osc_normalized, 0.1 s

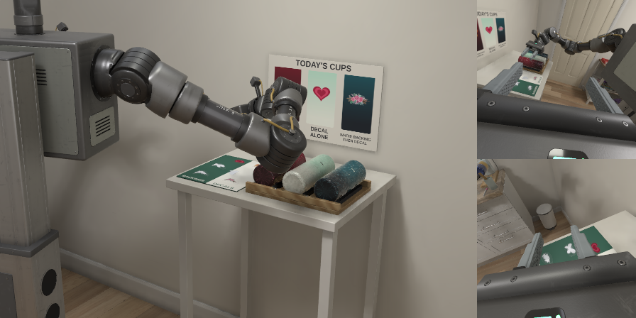R 546 -336 175, 47 80 -38, 86 -51 -2, 48. L 482 94 342, -20 -98 -7, -98 20 2, 110. Base. Camera -1192 -873 640, 91 27 -31, 28 -96 1

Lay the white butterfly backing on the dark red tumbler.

[0.050, 0.055, -0.121, -0.038, 0.017, 0.046, 0.12, 0.000, 0.000, 0.000, 0.000, 0.000, 0.000, -1.00, 0.000, 0.000, 0.000]
